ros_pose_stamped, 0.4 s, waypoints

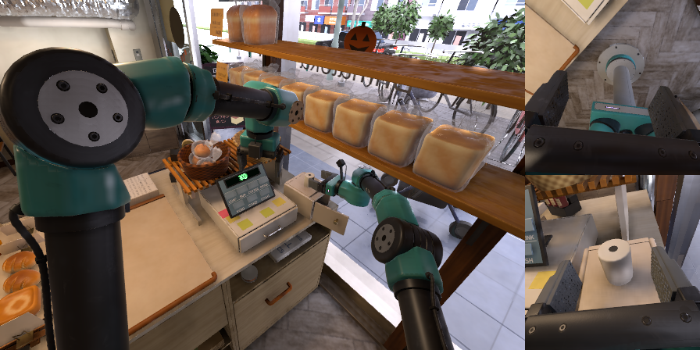R 915 50 910, 48 87 -14, 87 -48 0, 82. L 584 203 1149, 0 0 -100, 0 -100 0, 94. Camera 54 27 1518, 78 25 -58, 30 -95 0
right_pose: {position: {x: 0.9155, y: 0.0501, z: 0.9100}, orientation: {x: -0.650, y: -0.382, z: -0.565, w: 0.334}}
right_gripper: {position: 0.0820}
left_pose: {position: {x: 0.5839, y: 0.2031, z: 1.1485}, orientation: {x: 1.000, y: 0.000, z: 0.000, w: 0.000}}
left_gripper: {position: 0.0940}

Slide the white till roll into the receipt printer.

right_pose: {position: {x: 0.9173, y: 0.0538, z: 0.9082}, orientation: {x: -0.656, y: -0.381, z: -0.563, w: 0.329}}
left_pose: {position: {x: 0.5839, y: 0.2032, z: 1.1486}, orientation: {x: 1.000, y: 0.000, z: 0.000, w: 0.000}}
